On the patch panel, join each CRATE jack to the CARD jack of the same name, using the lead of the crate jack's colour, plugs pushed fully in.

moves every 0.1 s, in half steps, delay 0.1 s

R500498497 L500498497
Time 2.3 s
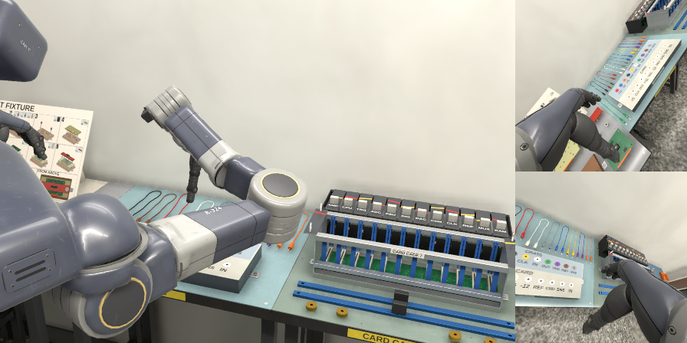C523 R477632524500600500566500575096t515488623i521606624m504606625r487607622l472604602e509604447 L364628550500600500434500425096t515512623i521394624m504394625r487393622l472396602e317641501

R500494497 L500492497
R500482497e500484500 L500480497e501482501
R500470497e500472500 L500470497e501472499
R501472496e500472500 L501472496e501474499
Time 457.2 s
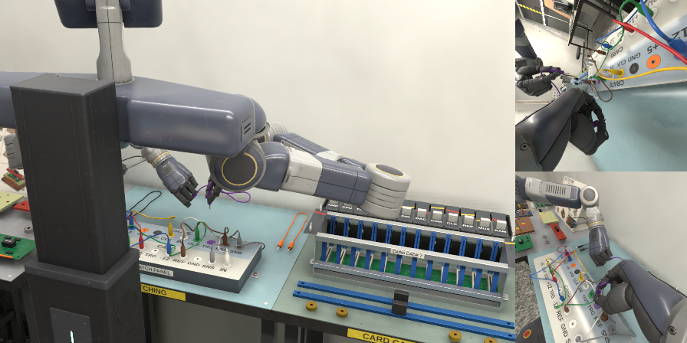C523 R471657566456587480468505594000t515538624i517557625m507545563r490543556l478542551e564621500 L452680604550583523458500591000t518462606i520449608m506455563r490458556l478458551e355634582

R400504476500496500500 L409490536513508470500e454528439
R401506474500496500500 L415490534513508470500e466522449
R407514474 L429492528511508475500
R418526477500498500500 L450494521509506483500
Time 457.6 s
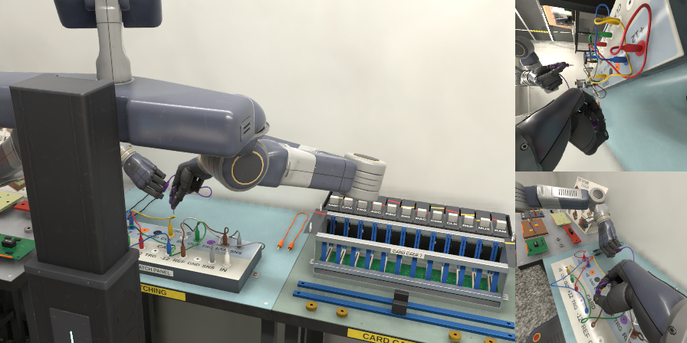C523 R449658561457588478464506593000t515538624i517557625m507545563r490543556l478542551e557624522 L434678612569567527464500593000t518462606i520449608m506455563r490458556l478458551e343640568

R442544484 L472496511504504490500
R476564493 L489498503
R496570496
R503566497501500501500
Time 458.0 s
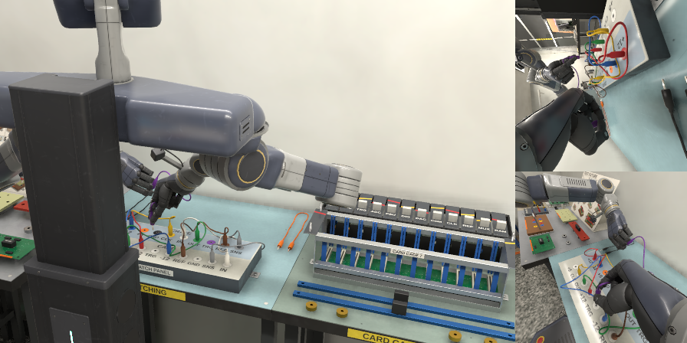C523 R438668558457588478463506593000t515538624i517557625m507545563r490543556l478542551e547633531 L428677615574561527466500594000t518462606i520449608m506455563r490458556l478458551e342642564

R503554497
R501538499
R501522499
hold
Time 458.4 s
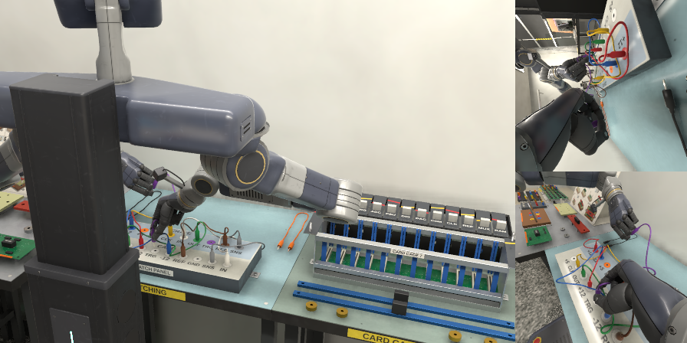C523 R438680558457587478463505593000t515538624i517557625m507545563r490543556l478542551e547640526 L428677615574561527466500594000t518462606i520449608m506455563r490458556l478458551e342642564

R501502499
hold
hold
R500498497
Re503492506
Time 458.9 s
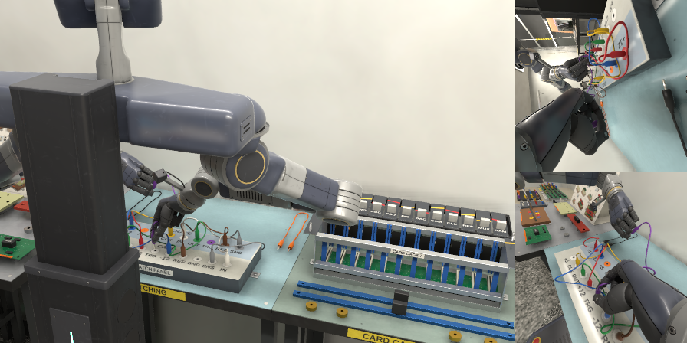C523 R439681558457587478463505593000t515538624i517557625m507545563r490543556l478542551e547640525 L428677615574561527466500594000t518462606i520449608m506455563r490458556l478458551e342642564

hold
hold
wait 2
R504500499 L501498499
hold
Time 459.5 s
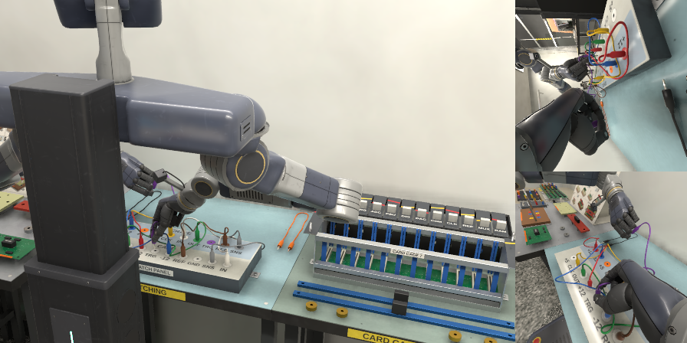C523 R438681558457587478463505593000t515538624i517557625m507545563r490543556l478542551e547639526 L428677615574561527466500594000t518462606i520449608m506455563r490458556l478458551e342642564

hold
hold
hold
R503500494
hold
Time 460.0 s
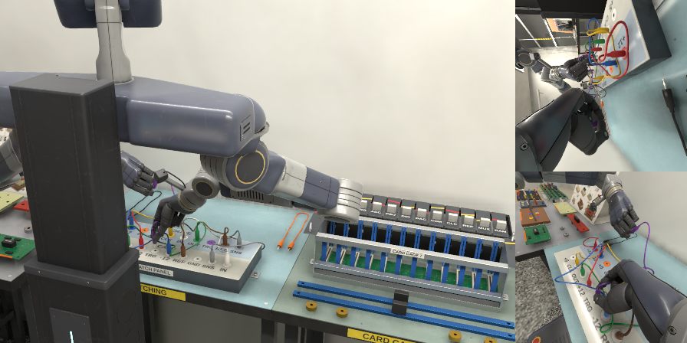C523 R439681558457587478463505593000t515538624i517557625m507545563r490543556l478542551e548639525 L429677615574561527466500594000t518462606i520449608m506455563r490458556l478458551e342642564

R501500496
R500502497
R501506499
R501508499
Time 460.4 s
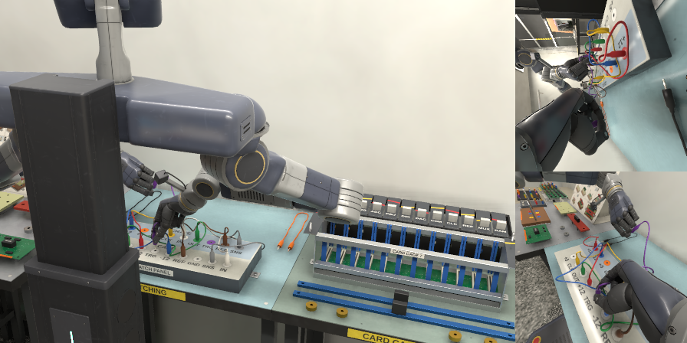C523 R439681558457587478463505593000t515538624i517557625m507545563r490543556l478542551e548639525 L429677615574561527466500594000t518462606i520449608m506455563r490458556l478458551e342642564

R501508499
R500508497
R500508497
R500506497 Lt502495498i501506496r500499499
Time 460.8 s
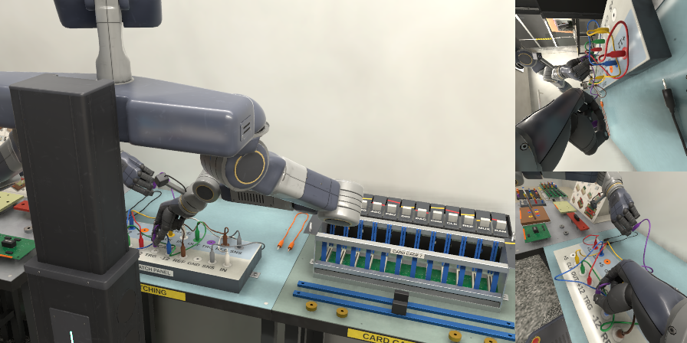C523 R439683558457587478463505593000t515538624i517557625m507545563r490543556l478542551e548640524 L429677615574561527466500594000t518462606i520449608m506455563r490458556l478458551e342642564

L501500499
hold
hold
hold
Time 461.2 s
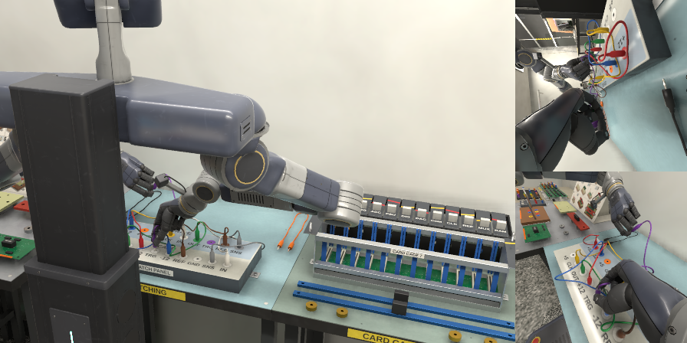C523 R439684558456587478463505593000t515538624i517557625m507545563r490543556l478542551e548640524 L429677615574561527466500594000t518463606i521449608m506455563r490457556l478458551e342642565

R503510497t504533483i505468482 Lt500498499i499503497r500500501
R503516497t505534482i506466481 Li499502498m500500502r500501502l501501502
R501518499 Lm500501503r500501503
R500518497i506466480 Lm500501504r500501503l501501503
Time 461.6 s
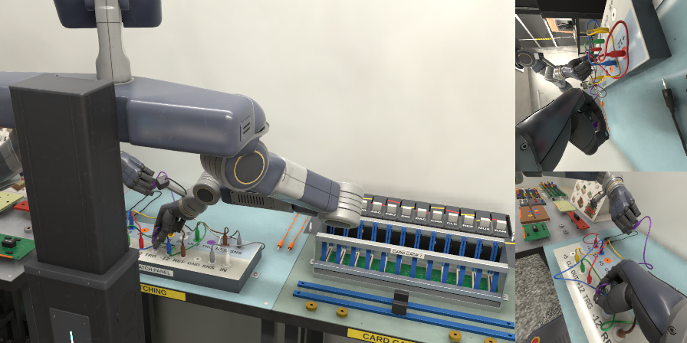C523 R439685558456587478463505593000t515538623i517557625m507545563r490543556l478542551e548641523 L429677615574561527466500594000t518463606i519449608m506455564r490458557l478459552e342642565

R503520497
R503522497
R503524497
R503524497
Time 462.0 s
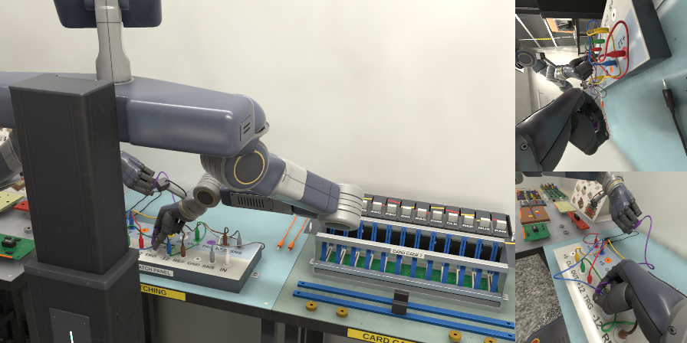C523 R439686558455587479463504593000t517538623i517557625m507545563r490543556l478542551e548641522 L429677615574561527466500594000t518463606i519449608m506456567r490458560l479459554e342642565

R503524497
hold
hold
hold
R501526496t503540476i508462475
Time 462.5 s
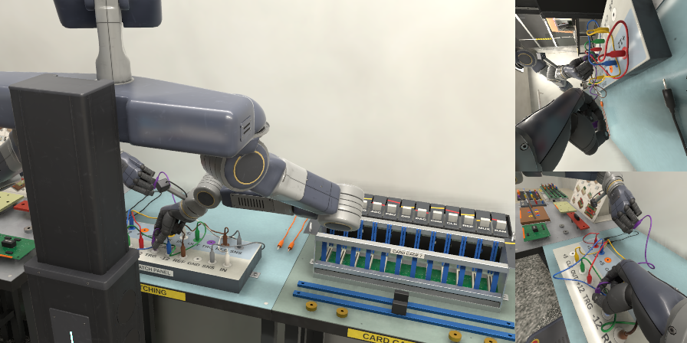C523 R439686558455587479463504593000t518538624i517557625m507545563r490543556l478542551e548642522 L429677615574561527466500594000t518463606i519449608m506456567r490458560l479459554e342642565

R501530496t503542475i508460474
R501530496
R501524496
hold
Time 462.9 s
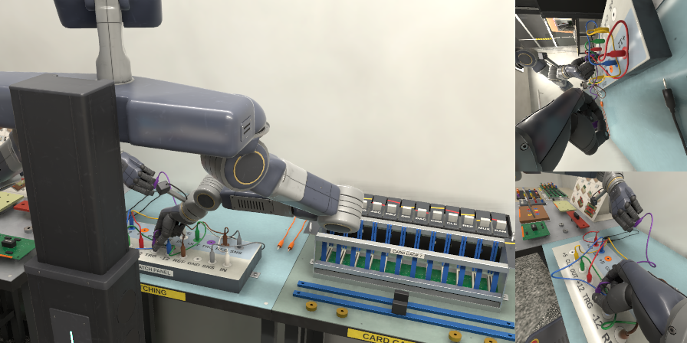C523 R439688558455587479463504593000t519538624i517557625m507545563r490543556l478542551e547642521 L429677615574561527466500594000t518463606i519449608m506456567r490458560l479459554e342642565

R501526496
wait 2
R501512496499500499500
R500502497500500500500t501531484i506470483m500500502r500499502l500500501
R500500497t498509496i501491496m500500504r500498505l501498505
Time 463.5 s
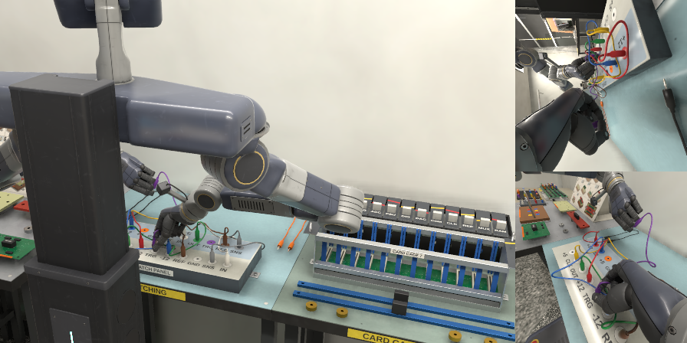C523 R439688558455587479463503593000t519538624i516557625m507545563r490543556l478542551e548642521 L429677615574561527466500594000t518463606i519449608m506456567r490458560l479459554e342642565

Rt497492500i499507500m500499510r500496507
Rt497490501i499510501r500498508l501498507
Rt497489501i499510501l500499505
Rt499494501i499508501m499500503l500500505
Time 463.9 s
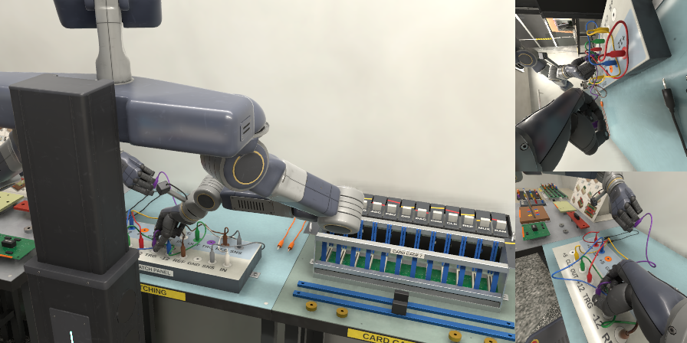C523 R439688558455587479463503593005t516533624i516561624m507543571r490540563l479539556e548643521 L429677615574561527466500594000t518463606i519449608m506456567r490458560l479459554e342642565

Ri499505501m499500502
Rt500501500i499500500r500500501
R501496499i500498500
R504482499i500497500
